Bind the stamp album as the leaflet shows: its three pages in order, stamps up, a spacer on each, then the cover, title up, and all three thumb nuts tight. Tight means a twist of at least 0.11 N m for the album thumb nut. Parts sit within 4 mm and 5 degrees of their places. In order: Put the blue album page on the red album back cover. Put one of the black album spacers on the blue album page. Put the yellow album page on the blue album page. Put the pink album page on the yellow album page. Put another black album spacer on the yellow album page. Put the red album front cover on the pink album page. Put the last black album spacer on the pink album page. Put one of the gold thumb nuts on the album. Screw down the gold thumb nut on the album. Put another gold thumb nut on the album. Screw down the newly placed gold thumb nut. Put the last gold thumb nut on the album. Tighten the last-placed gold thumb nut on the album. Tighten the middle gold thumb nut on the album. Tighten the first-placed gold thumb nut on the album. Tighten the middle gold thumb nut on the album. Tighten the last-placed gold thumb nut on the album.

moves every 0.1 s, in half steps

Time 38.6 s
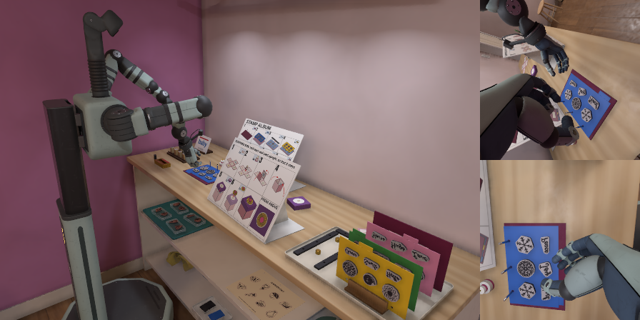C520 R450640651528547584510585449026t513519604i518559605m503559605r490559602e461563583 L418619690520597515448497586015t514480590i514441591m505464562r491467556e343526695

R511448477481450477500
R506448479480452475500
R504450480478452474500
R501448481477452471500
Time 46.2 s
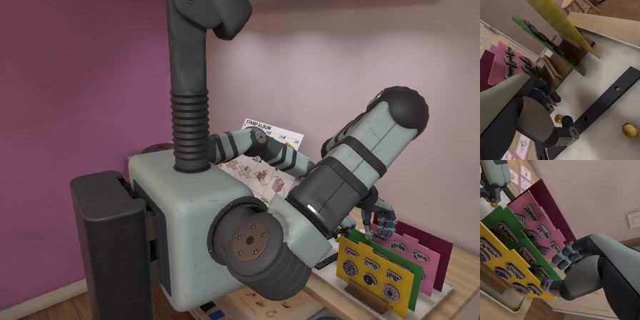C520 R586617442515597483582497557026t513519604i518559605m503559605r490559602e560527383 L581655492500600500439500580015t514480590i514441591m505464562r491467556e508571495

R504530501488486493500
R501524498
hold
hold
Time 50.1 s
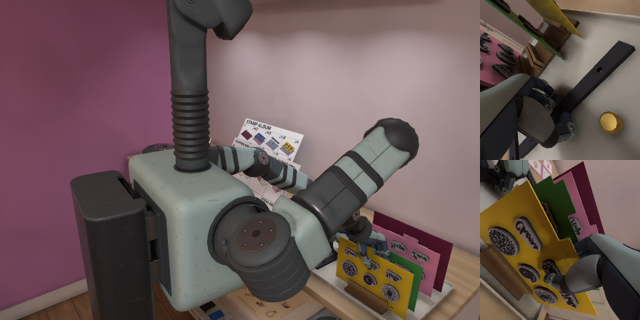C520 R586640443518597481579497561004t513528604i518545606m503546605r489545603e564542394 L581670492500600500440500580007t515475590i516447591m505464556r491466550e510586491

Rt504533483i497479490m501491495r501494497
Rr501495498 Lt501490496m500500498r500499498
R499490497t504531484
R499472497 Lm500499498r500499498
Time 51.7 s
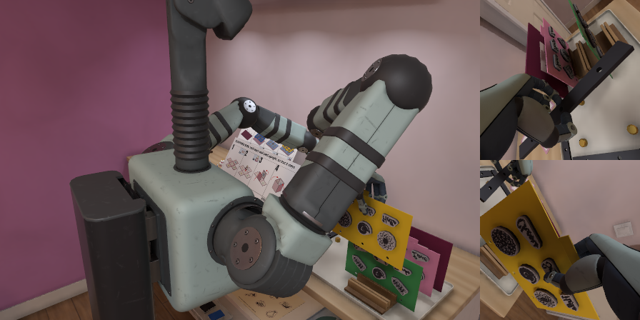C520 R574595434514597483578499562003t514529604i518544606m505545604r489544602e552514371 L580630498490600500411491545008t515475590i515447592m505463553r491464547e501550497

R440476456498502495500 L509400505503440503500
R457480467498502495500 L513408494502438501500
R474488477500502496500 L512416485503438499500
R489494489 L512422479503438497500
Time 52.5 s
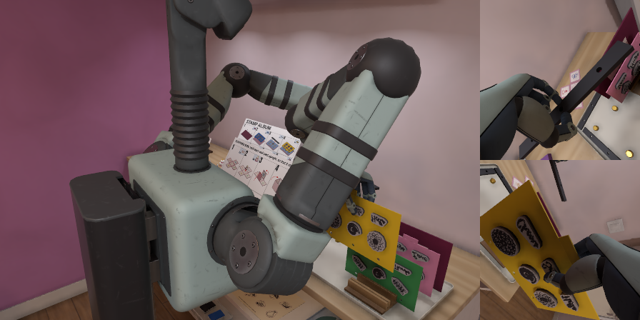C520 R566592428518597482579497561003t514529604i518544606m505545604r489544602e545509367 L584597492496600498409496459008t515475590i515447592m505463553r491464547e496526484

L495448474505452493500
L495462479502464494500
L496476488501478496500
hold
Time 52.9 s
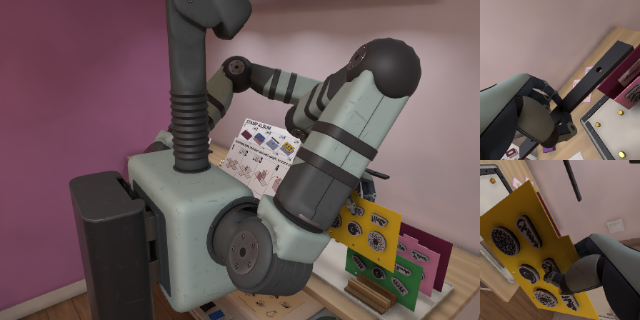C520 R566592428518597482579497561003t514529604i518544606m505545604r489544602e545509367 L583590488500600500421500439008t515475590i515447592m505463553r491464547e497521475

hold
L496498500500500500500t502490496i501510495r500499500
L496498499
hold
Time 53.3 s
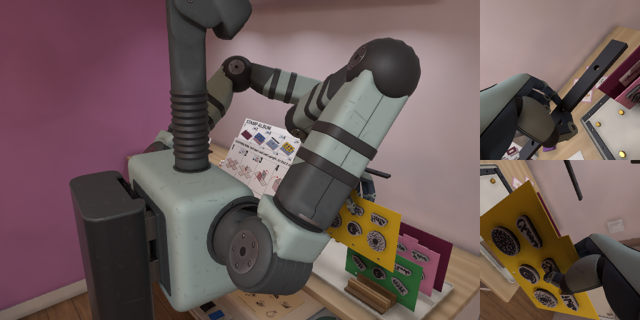C520 R566592429518597482579497561003t514529604i518544606m505545604r489544602e545509367 L583590488500600500421500439008t516475590i515447591m505463553r491463547e497521475

hold
hold
R496498500
hold
hold
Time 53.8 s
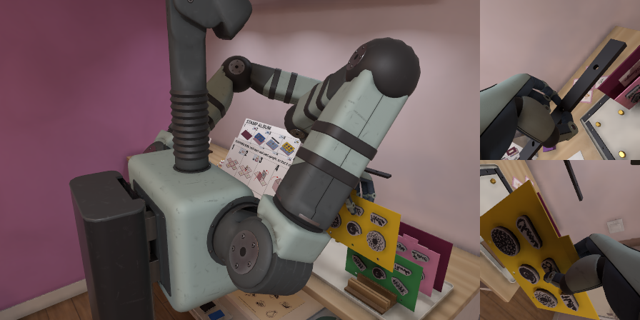C520 R566592429518597482579497561003t514529604i518544606m505545604r489544602e545509367 L583590488500600500421500439008t516475590i515447591m505463553r491463547e497521475

R496498499t503532483r501497499
hold
hold
B500502500
B500506500
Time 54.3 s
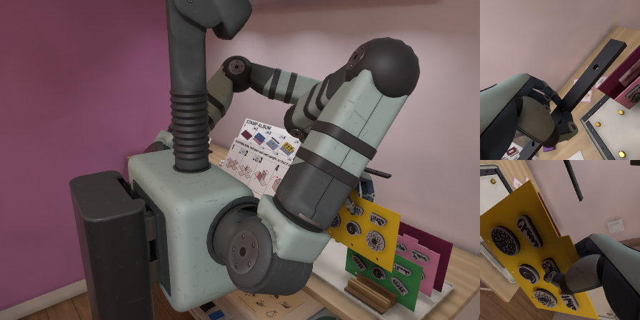C520 R566592429518597482579497561003t514529604i518544606m505545605r490544602e545509367 L583590488500600500421500439008t516475590i515447591m505463553r491463547e497521475

B500511500
B501517500
B501522500
B501526500
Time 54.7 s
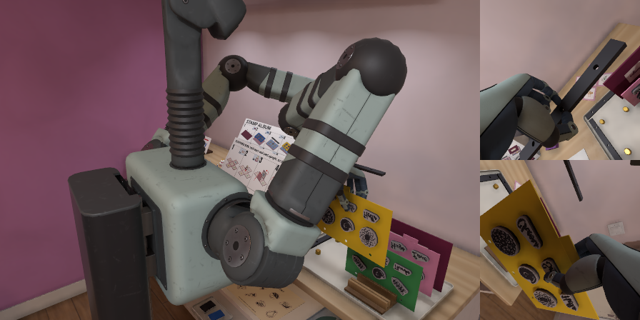C520 R563592434518597482579497561003t514529604i518544606m505545605r490544602e542509373 L580590494500600500421500439008t516475590i515447591m505463553r491463547e493521481

B501531500
B501535500
B501539500
B502543500
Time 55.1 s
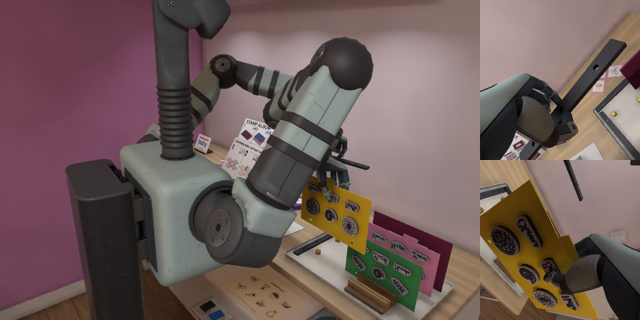C520 R556592446518597482579497561003t514529604i518544606m505545605r490544602e535509385 L573590506500600500421500439008t516475590i515447591m505463553r491463547e486521493

B502548500
B502551500
B502555500
B502558500
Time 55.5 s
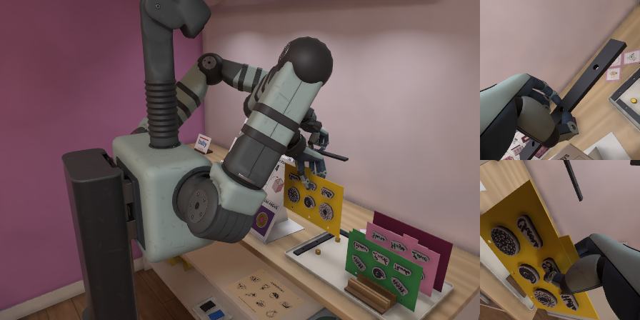C520 R545592465518597482579497561003t514529604i518544606m505545605r490544602e524509404 L562590525500600500421500439008t516475590i515447591m505463553r491463547e476521512

B502561500
B502563500
B502565500
B502567500
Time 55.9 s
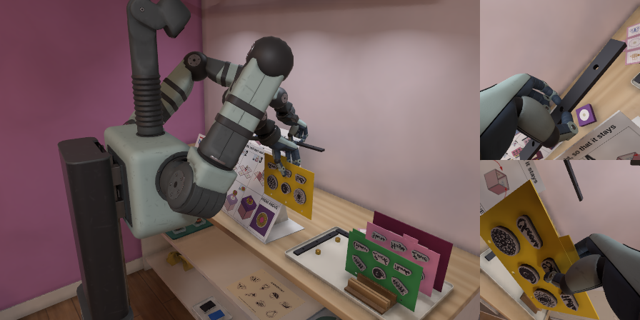C520 R532592488518597482579497561003t514529604i518544606m505545605r490544602e511509427 L549590548500600500421500439008t516475590i515447591m505463553r491463547e462521534

B502569500
B503571500
B503572500
B503572500
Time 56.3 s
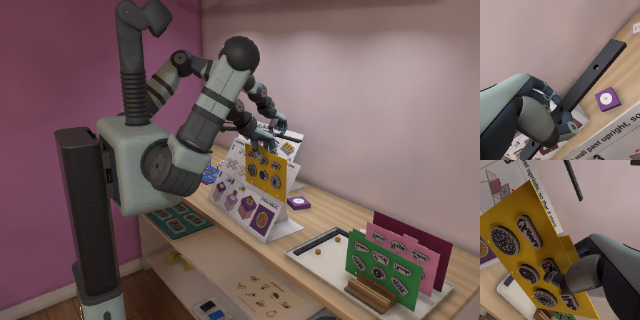C520 R517592514518597482579497561003t514529604i518544606m505545605r490544602e496509452 L534590573500600500421500439008t516475590i515447591m505463553r491463547e448521560

B502573500
Ri497478488r500498499 Lt500490496 B502573500
B502573500
B503572500
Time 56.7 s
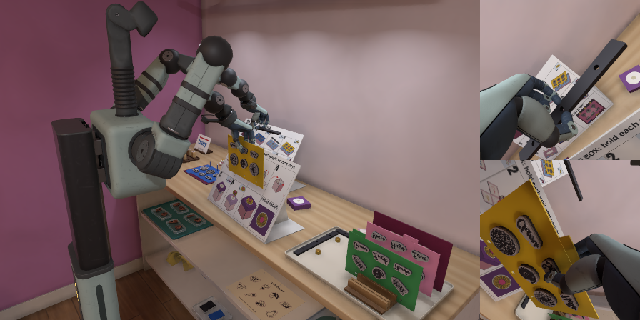C520 R501592540518597482579497561003t514529604i518544606m505545605r490545602e481509479 L519590600500600500421500439008t516475590i515447591m505463553r491463547e432521587

B503571500
B503569500
B502568500
B502566500
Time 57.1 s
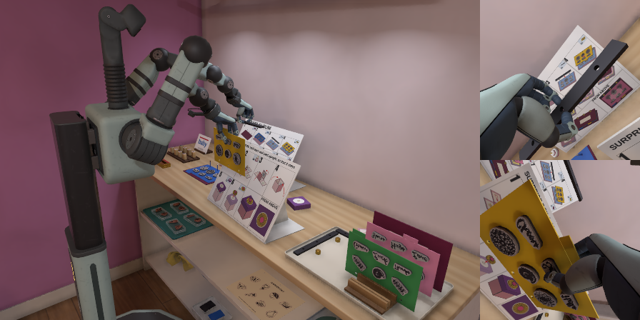C520 R487592566518597482579497561003t514529604i518544606m505545605r490545602e466509505 L504590626500600500421500439008t515475590i515447591m505463553r491463547e418521612

B502564500
R497498497 B502561500
B502559500
B502555500
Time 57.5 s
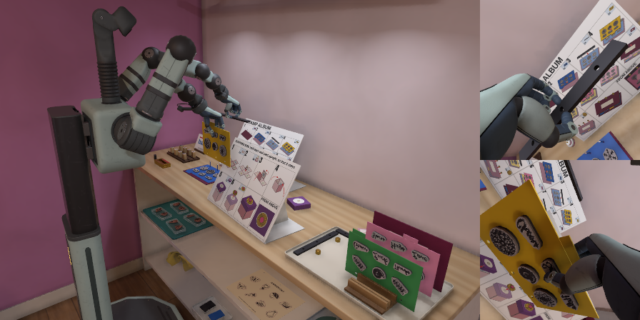C520 R473592589518597482579497561003t514529604i518544606m505545605r490545602e453509527 L491590648500600500421500439008t515475590i515447591m505463553r491463547e404521635

B502552500
B502548500
B502545499
B501541500
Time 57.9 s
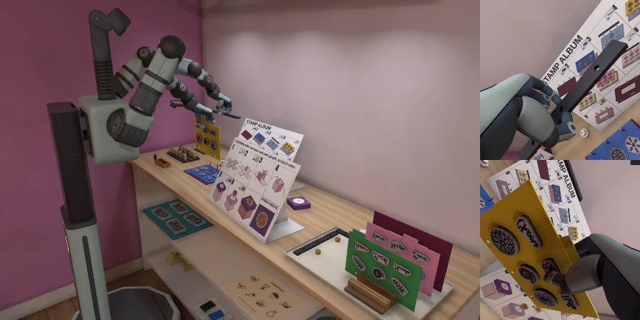C520 R463592607518597482579497561003t514529604i518544606m505545605r490545602e443509545 L481590666500600500421500439008t515475590i515447591m505463553r491463547e394521653

B501536500
B501532500
B501527500
B501523500
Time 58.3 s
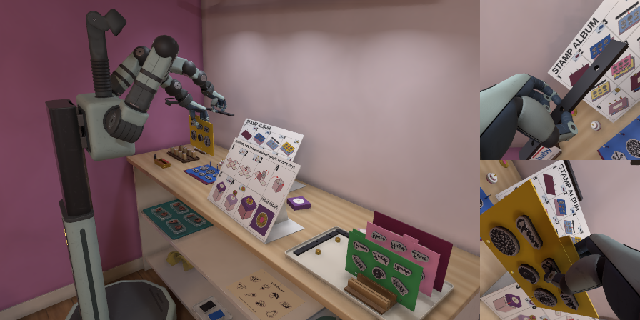C520 R456592619518597482579497561003t514529604i518544606m505545605r490545602e435509557 L473590678500600500421500439008t515475590i515447591m505463553r491463547e387521665

B501518500
B501513500
B500508500
hold
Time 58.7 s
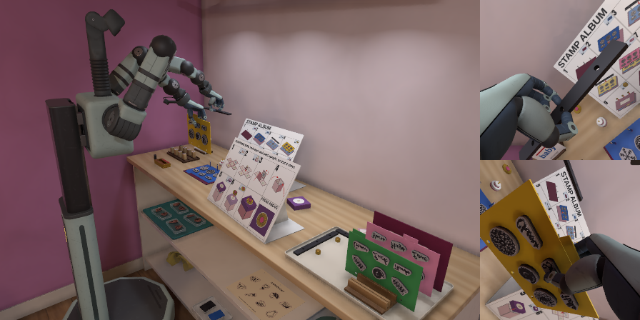C520 R453592624518597481579497561003t514529604i518544606m505545605r490545602e433509562 L471590684500600500421500439008t515475590i515447591m505463553r491463547e384521670

hold
hold
hold
hold
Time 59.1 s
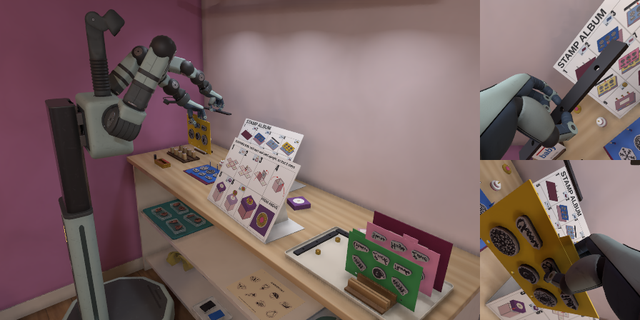C520 R453592623518597482579497561003t514529604i518544606m505545605r490545602e432509562 L471590683500600500421500439008t515475590i515447591m505463553r491463547e384521670

hold
Lt499490496i502510494
hold
hold
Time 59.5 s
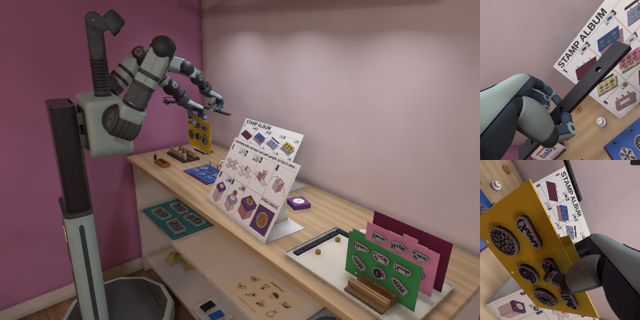C520 R453592624518597482579497561003t514529604i518544606m505545605r490545602e433509562 L471590683500600500421500439008t514475591i515447591m505463553r491463547e384521670

L497518501501500498500
L497542503500502496500
L498568506500502494500
L500586506500500494500
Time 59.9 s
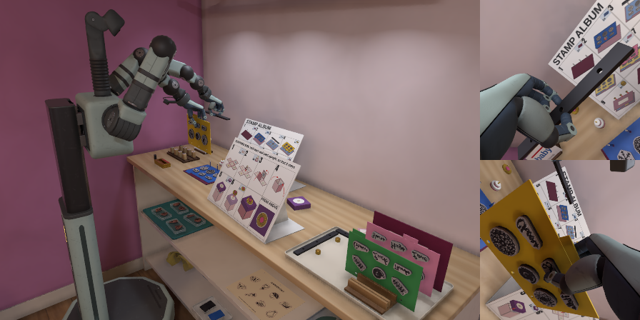C520 R453592624518597482579497561003t514529604i518544606m505545605r490545602e433509562 L471598684503600500420502440008t514475591i515447591m505463553r491463547e385523673

L503598503500500494500
L504602500
L502604494
L500604494502500501500
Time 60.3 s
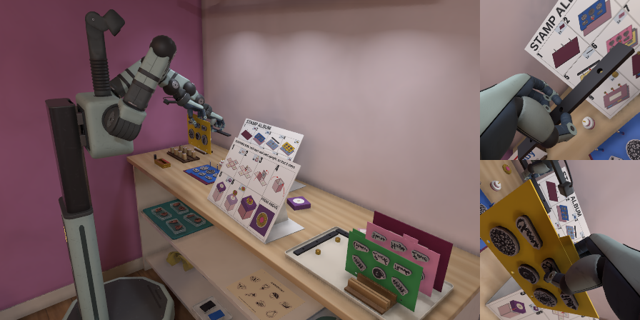C520 R453592624518597482579497561003t514529604i518544606m505545605r490545602e432509562 L472619684505600500420504440008t514475591i515447591m505463553r491463547e392533677

L499604491501500503500
L497602490500498504500
L495596492499498504500
L494586493499500504500e527564502
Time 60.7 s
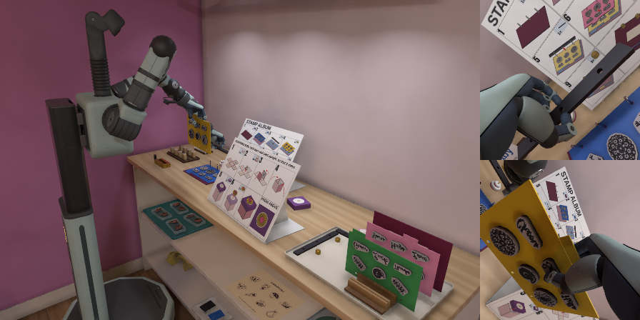C520 R453592624518597482579497561003t514529604i518544606m505545605r490545602e432509562 L471641683502600500421502439008t514475591i515447591m505463553r491463547e400546676

L496568494499500504500e521556501
L495546496
L496522499
hold
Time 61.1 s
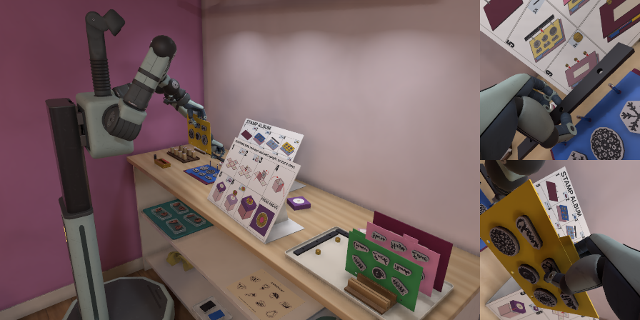C520 R453592624518597482579497561003t514529604i518544606m505545605r490545602e432509562 L471652682500600500421500439008t514475591i515447591m505463553r491463547e402554676

L498498499
hold
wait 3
L497498501
hold
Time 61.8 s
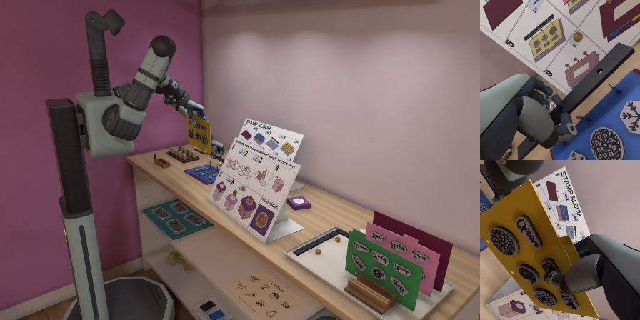C520 R453592624518597482579497561003t514529604i518544606m505545605r490545602e432509562 L471652682500600500421500439008t514475591i515447591m505463553r491463547e402554676

hold
hold
L496514500500498500500
L495528502498496499500
L493536502t502490496
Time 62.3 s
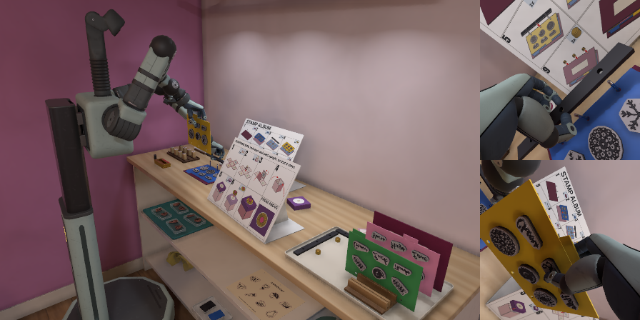C520 R453592624518597482579497561003t514529604i518544606m505545605r490545602e432509562 L470655683500600499422500438008t514475591i515447591m505463553r491463547e403557676

L496532500499496497500
L496526499499498497500
L498518499
L496518499
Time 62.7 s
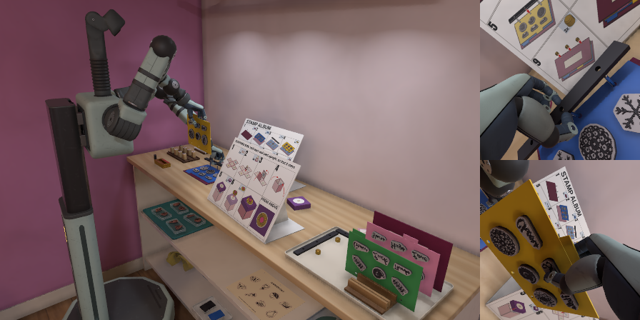C520 R453592624518597482579497561003t514529604i518544606m505545605r490545602e432509562 L470661683502600498423500437008t515475590i515448591m505463553r491463547e404561677

L496524499
L496530499
L496532499i501508497
L496528499t500495498i500503501
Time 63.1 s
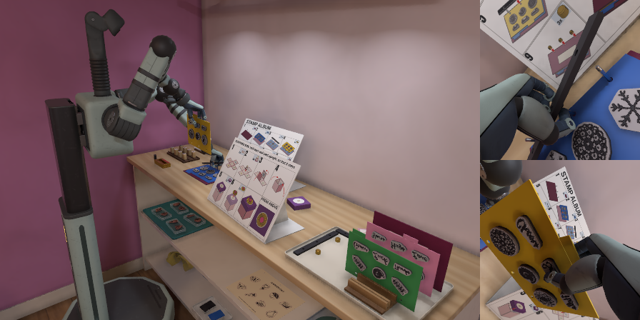C520 R453592624518597482579497561003t514529604i518544606m505545605r490545602e433509562 L470665683502600499423500437000t516470588i516455587m505462551r491463547e405564676

L497530497t500494498
Lt500493497i500503500
Li500503499
L496526494
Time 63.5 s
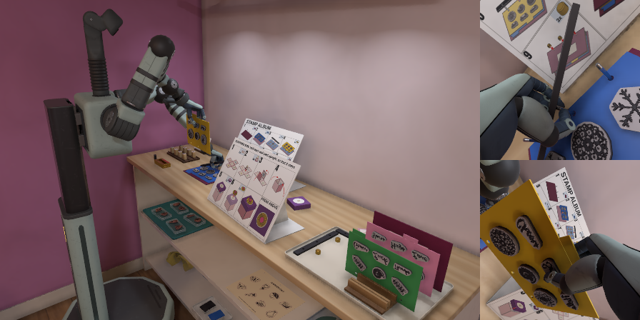C520 R452591623518597482579497561003t514529604i518544606m505545605r490545602e433509563 L470666684503600499423501437000t515471588i516456588m505462550r491463547e405566676

hold
hold
L494518493
L494510493
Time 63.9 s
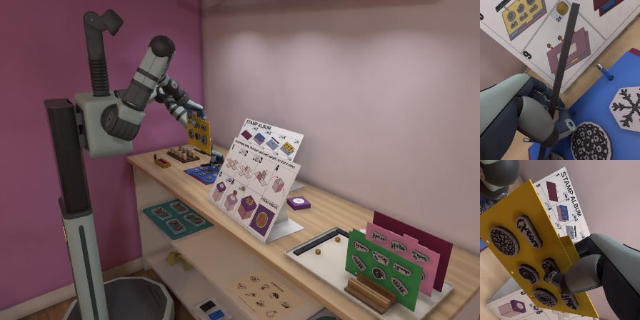C520 R453592624518597482579497561003t514529604i518544606m505545605r490545602e433509563 L470666684502600499422501437000t515471589i516457588m505462549r491463547e405566676

L496504494t501490497i501504499
L496498494
L496498494t501490496i501505498
Lt501490496i501507497
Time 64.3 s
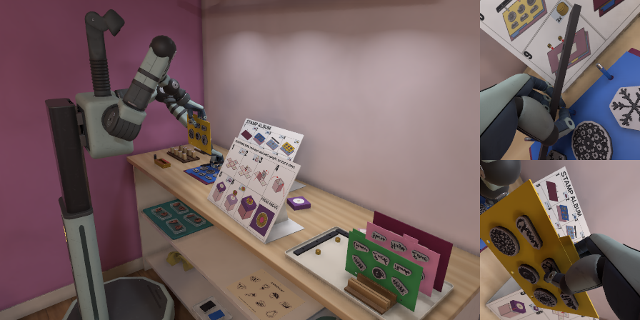C520 R453592624518597482579497561003t514529604i518544606m505545605r490545602e433509562 L470666683502600498422500437000t515469589i517456590m505462551r491463547e405564676

Rt502532483i497477487m499493496r500498500
Li501508496
Lt501493497i501506497
Rm500494497r501496499 L497500497t500498499i500502499
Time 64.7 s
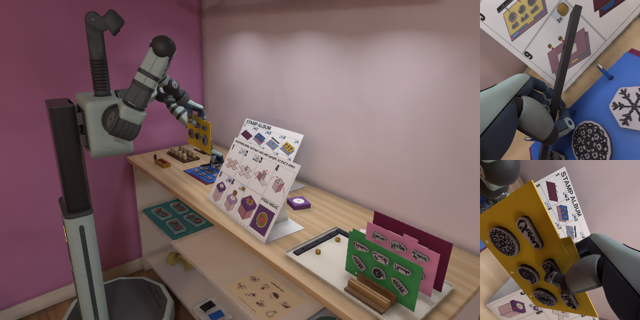C520 R453592624518597482579497561003t513529604i518544606m503545605r489545603e433509562 L470665683502600498422500437000t515469590i516456590m505462552r491463547e405564676

L495500496t500501500i499500500m500499500
L495498496i500499500m500500499
L493496495t500501500m500500499
L495494496t500501500i500499500m500501500
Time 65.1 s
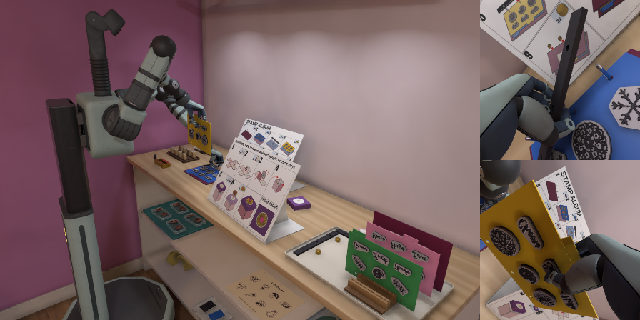C520 R453592624518597482579497561003t513529604i518544606m502545605r490545603e432509562 L469665683501600498422500437000t515470590i516454591m505462551r491463547e404564677

L497492497t500503499i500497499m500500501
Lt500503500
Lt500503500
hold
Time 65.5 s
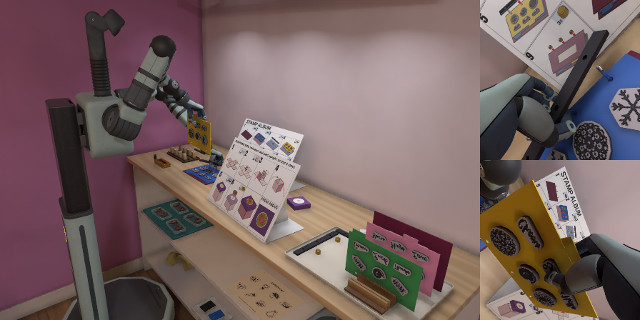C520 R453592624518597482579497561003t513529604i518544606m502545605r490545603e432509562 L469664683501600498422500437004t515473590i516451590m505462552r491463547e404563677

hold
hold
L499494502500502500500
L501488503500504500500
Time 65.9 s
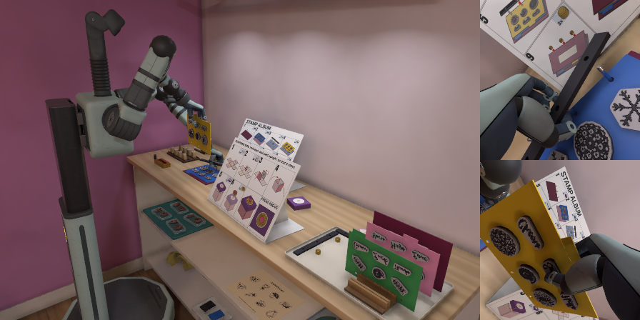C520 R453592624518597482579497561003t513529604i518544606m502545605r490545603e432509562 L470664683501600498422500438004t515474590i516451590m505462552r491463547e404563677

L501490503500510500500
L499496502500516500500
L497500501500518500500
L497500501500518500500
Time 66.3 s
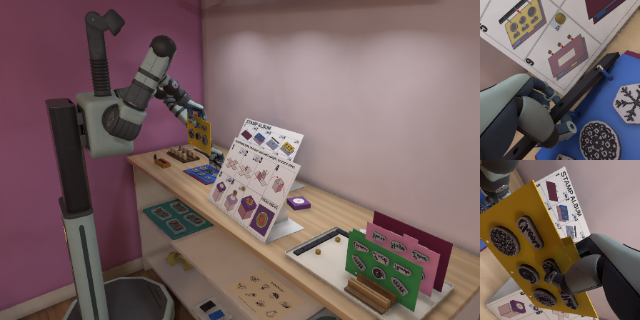C520 R453592624518597482579497561003t513529604i518544606m502545605r490545603e432509562 L470663684501600498416500447005t515474590i516451590m505462552r491463547e403561678

L500498500500520500500
L500498500500520500500t500499500i500499501m500500501r500500501
L499498502500520500500
L499498502500520500500
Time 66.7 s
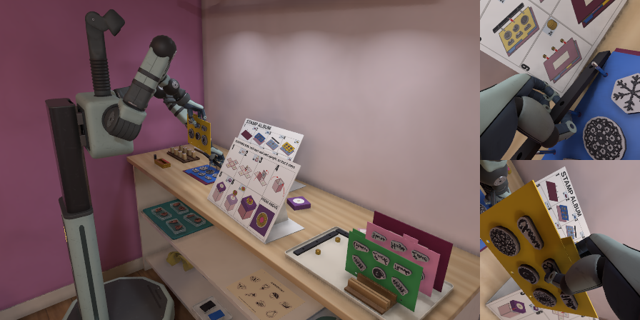C520 R453592624518597482579497561003t513529604i518544606m502545605r490545603e432509562 L470663684500600498409500460005t515473590i516450591m505462553r491463548e402561680

L499498502500518500500
L500498500500514500500
hold
hold
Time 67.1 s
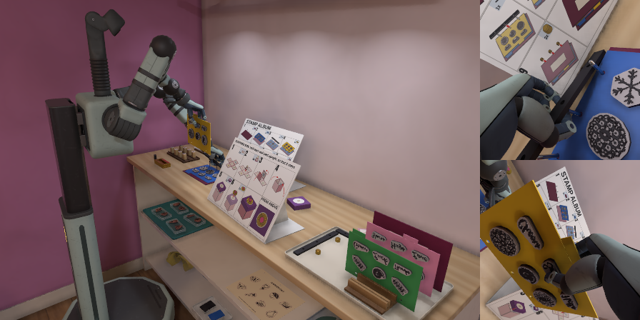C520 R453592624518597482579497561003t513529604i518544606m502545605r490545603e432509562 L470663684500600498406499467004t515473590i516450591m505462553r491463548e401560681

hold
L498498499
Lt500499500
L496496500
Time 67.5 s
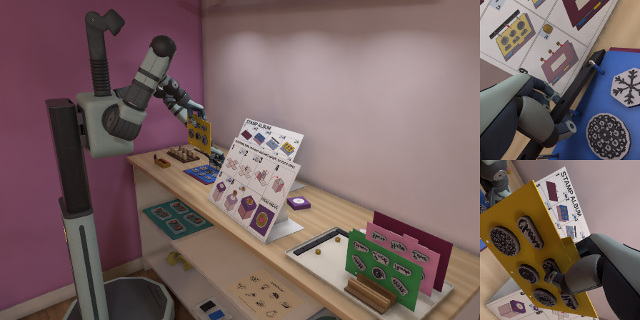C520 R453592624518597482579497561003t513529604i518544606m502545605r490545603e432509562 L470663684500600498406499467004t515473590i516450591m505462553r491463548e401560682

L495496502
L494498504
L494500504
L496502500
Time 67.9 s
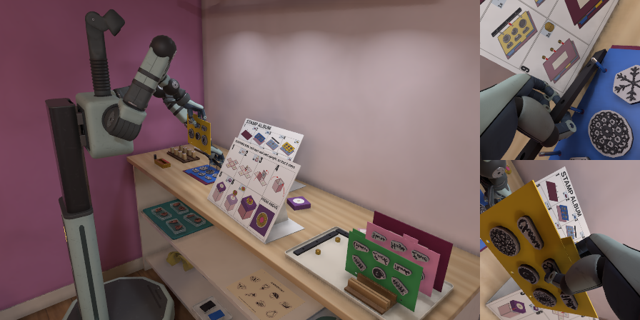C520 R453592624518597482579497561003t513529604i518544606m502545605r490545603e432509562 L470663685500600498406500467004t515473590i516450591m505462553r491463548e400560682

L496504499
L498506499
L498508499
L499508497
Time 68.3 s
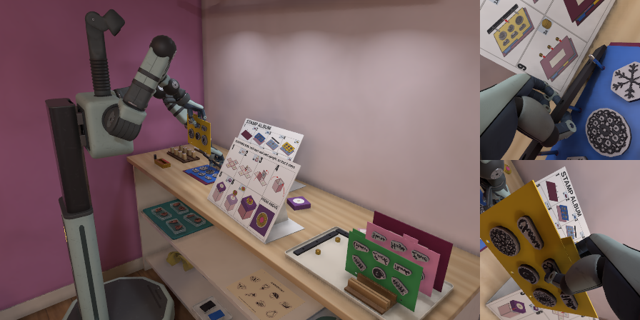C520 R453592624518597482579497561003t513529604i518544606m502545605r490545603e432509562 L469665685500600498406499467004t515473590i516450591m505462553r491463548e401561682

L498506499
L498504499
hold
Rt504531484r500495498
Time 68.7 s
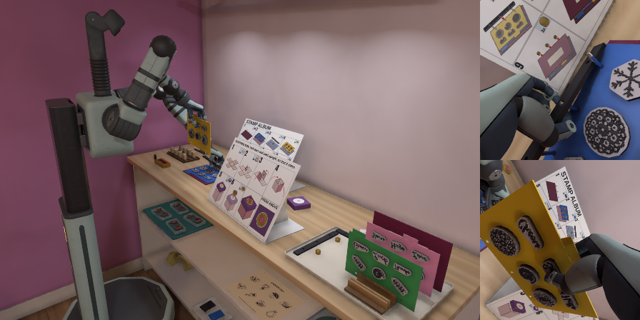C520 R453592624518597482579497561003t513529604i518544606m502545605r490545603e432509562 L469666685500600498406499467004t515473590i516450591m505462553r491463548e401562682

hold
Lt500501500i499499500
L499498497500494500500t500505500i499494500m500501504r500502503
L497500497500486500500t499509501i498491500m500502506r500502505
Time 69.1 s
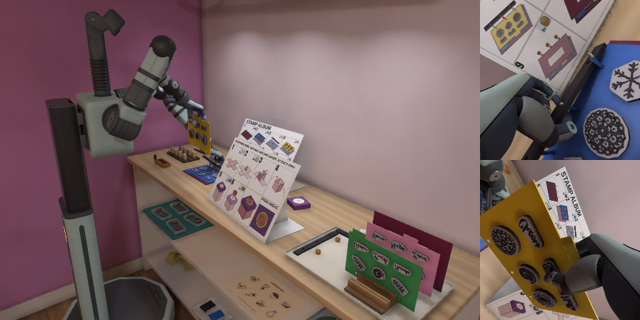C520 R453592624518597482579497561003t513529604i518544606m502545605r489544603e432509562 L469666685500600498406499466006t515474590i515448591m505463554r491464549e401562682

L498500495500476500500i499492501m500501506r500502506
L496502492502468501500t499505500m500500505
L499502491502464501500
L498502493504464501500i500499500m500500502r500500501e517522477
